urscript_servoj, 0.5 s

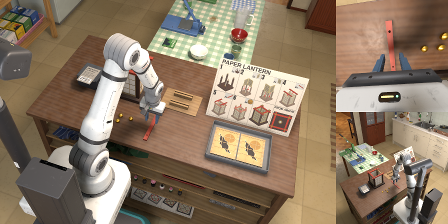R joints 14 28 127 0 25 -13, 459 -99 55, 0 0 -100, 2 100 0, 40. Torso joints 490. Base. Camera -476 -407 1282, 63 16 -76, 31 -95 6
servoj([0.2455, 0.4823, 2.2161, 0.0056, 0.4449, -0.2302])
rq_move(163)
set_torso([0.490])
set_base([0.000, 0.000, 0.0000])

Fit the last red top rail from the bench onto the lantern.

servoj([0.2475, 0.5822, 2.2112, 0.0076, 0.3488, -0.2341])
